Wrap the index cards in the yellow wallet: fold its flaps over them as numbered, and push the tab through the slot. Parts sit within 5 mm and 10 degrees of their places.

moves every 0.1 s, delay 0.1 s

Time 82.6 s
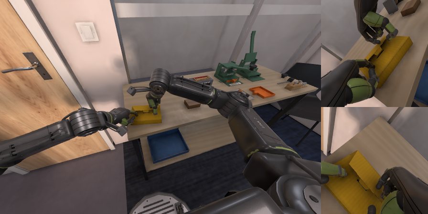C543 R491600350506599484468517593022t517521606i516573608m506543574r490540566l479539560e569568324 L461605331506598517467518407000t533422594i529389621m506460564r490462558l478463555e382570265

hold
L500500498
L500500497i500503501
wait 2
Li500504501
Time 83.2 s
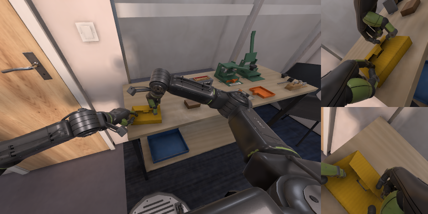C543 R491600350506599484468517593022t517521606i516573608m506543574r490540566l479539560e569568324 L460605331506598517467518407000t533422594i529388621m506460564r490462558l478463555e382570265

Li500505502
hold
Li499505502
hold
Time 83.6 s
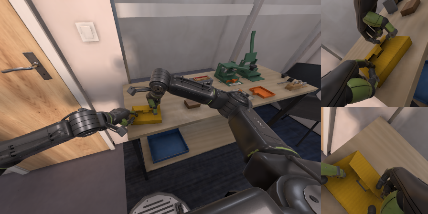C543 R491600350506599484468517593022t517521606i516573608m506543574r490540566l479539560e569568324 L461605331506598517467518407000t533422594i529389621m506460564r490462558l478463555e382570265

L501500498
L501500497
hold
hold
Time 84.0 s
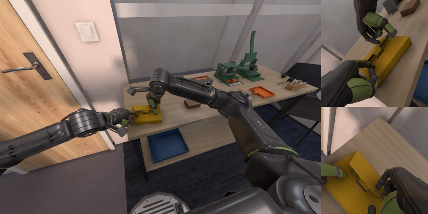C543 R491600350506599484468517593022t517521606i516573608m506543574r490540566l479539560e569568324 L461605330506598517467518407000t533422594i529390621m506460564r490462558l478463555e382570265

hold
R500502499
R500505500 Li500505501
R500506500i500501500
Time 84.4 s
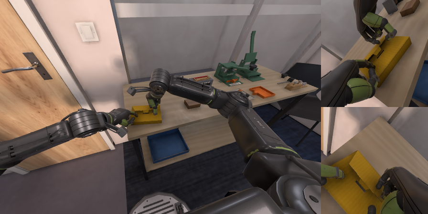C543 R491601350506599484468517593022t517521606i516573608m506543574r490540566l479539560e569569324 L461605330506598517467518407000t533422594i529390621m506460564r490462558l478463555e382570265

R501506499
hold
hold
Li499504502
